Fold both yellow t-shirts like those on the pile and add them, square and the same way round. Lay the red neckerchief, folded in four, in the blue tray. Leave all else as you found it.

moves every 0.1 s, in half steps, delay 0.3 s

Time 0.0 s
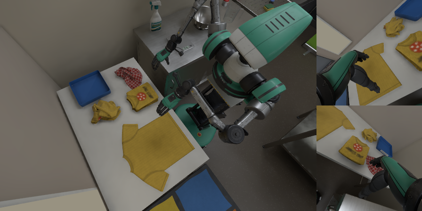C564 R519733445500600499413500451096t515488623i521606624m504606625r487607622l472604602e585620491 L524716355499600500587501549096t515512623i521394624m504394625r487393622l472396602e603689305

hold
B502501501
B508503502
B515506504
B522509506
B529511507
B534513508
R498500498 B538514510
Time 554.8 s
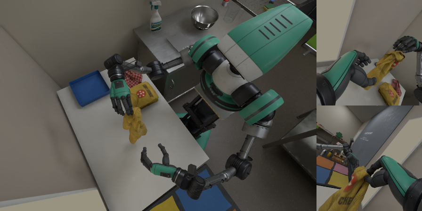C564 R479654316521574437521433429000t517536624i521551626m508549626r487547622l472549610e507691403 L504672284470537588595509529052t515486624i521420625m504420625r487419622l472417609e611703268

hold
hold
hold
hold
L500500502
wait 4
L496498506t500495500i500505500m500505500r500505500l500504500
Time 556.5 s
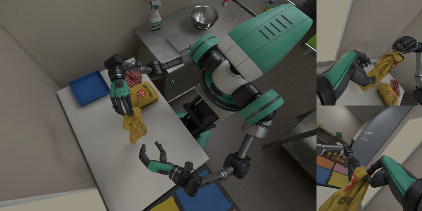C564 R479654316521574437521433428000t517536624i521551626m508549626r487547622l472549610e507691403 L500671288471537588596508528038t515479624i521426625m504426625r487425622l472423609e607702269

L479492525500500498500
L479494525500502498500
L481492523m501500500
L483494517502500498500
L488496514
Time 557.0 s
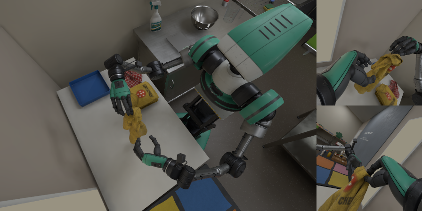C564 R479654316521574437521433428000t517536624i521551626m508549626r487547622l472549610e507691403 L494669294472537588596506528039t515480624i521426625m503426625r487425622l472423609e601701271

L492496510500500500500
hold
hold
hold
L498500504r500503500l500503500
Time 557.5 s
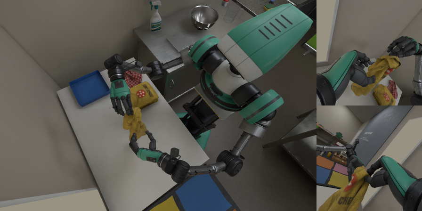C564 R479654316521574437521433428000t517536624i521551626m508549626r487547622l472549610e507691403 L491668298473537589596505527040t515480624i521426625m504426625r487425622l472423609e598700272

L496502508t500492499i500504499m500502499
L494506512t500499500i500501500m500502500l500501500
L493508516t500495500i500502500l500501500
L491508516t501485497i500508499m500505499
L491508516t500500501i500499500m499500500
L493508516t500506501i500499501m500500501
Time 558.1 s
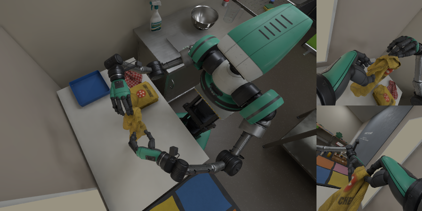C564 R479654316521574437521433428000t517536624i521551626m508549626r487547622l472549610e507691403 L490669299473537589596505527034t515476624i521428625m504427625r487428622l472426609e598700273

L493508518i500497501m500499501
L493506518
L493506516
L493508516
L495508518
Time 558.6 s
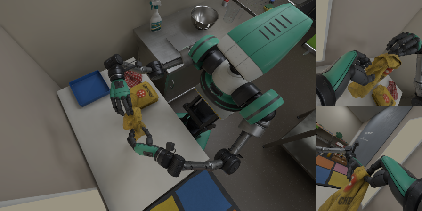C564 R479654316521574437521433428000t517536624i521551626m508549626r487547622l472549610e507691403 L487671304473537589596505527033t515477624i521429625m504429626r487428622l472426609e596701275

L497506518
L496504514
L498504510
L500502508
L500502506
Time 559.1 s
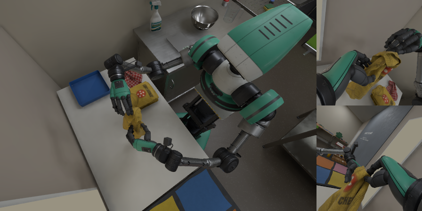C564 R479654316521574437521433428000t517536624i521551626m508549626r487547622l472549610e507691403 L486673308473537589596505527034t515478624i521429625m504429626r487428622l472426609e595702276

L500500502
hold
hold
hold
hold
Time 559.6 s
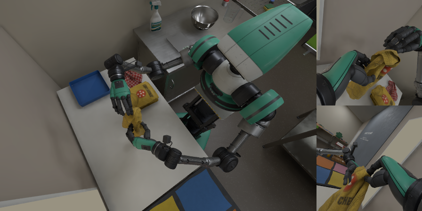C564 R479654316521574437521433428000t517536624i521551626m508549626r487547622l472549610e507691403 L485674310473537589596505527034t515478624i521429625m504429626r487428622l472426609e595703277

hold
hold
hold
Lt500499500m500501500r500502500
L500500502t500495500i500505500m500505500r500506500l500505500
